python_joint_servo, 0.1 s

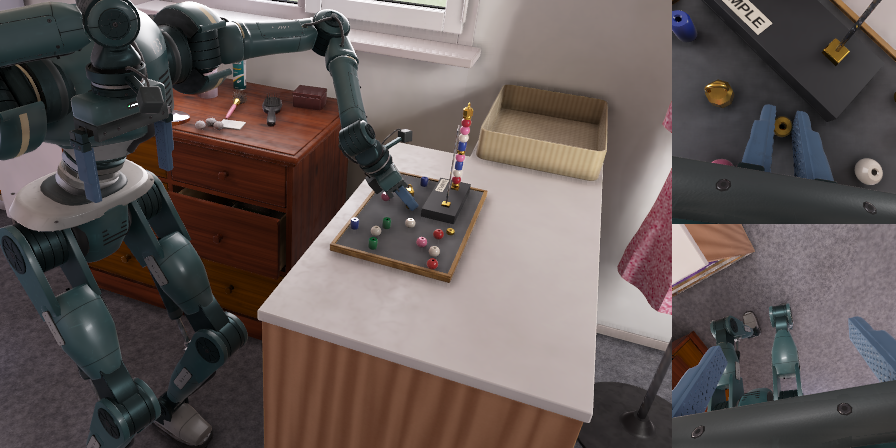R joints 130 52 -102 115 -60 98 -117, 362 -205 302, 0 0 -100, 0 -100 0, 110. L joints 97 67 -126 110 -142 68 -70, 482 434 28, 45 46 -76, 72 -70 1, 17. Torso joints 356. Base. Camera 991 -664 685, -46 72 -52, 82 56 5
right.servo_j([2.264, 0.903, -1.780, 2.010, -1.043, 1.703, -2.044])
right.gripper.move(0.110)
left.servo_j([1.690, 1.162, -2.207, 1.918, -2.487, 1.188, -1.216])
left.gripper.move(0.017)
torso.move(0.356)
base.move(0.000, 0.000, 0.000)

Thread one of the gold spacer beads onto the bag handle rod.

left.servo_j([1.700, 1.168, -2.204, 1.925, -2.479, 1.195, -1.226])
left.gripper.move(0.000)
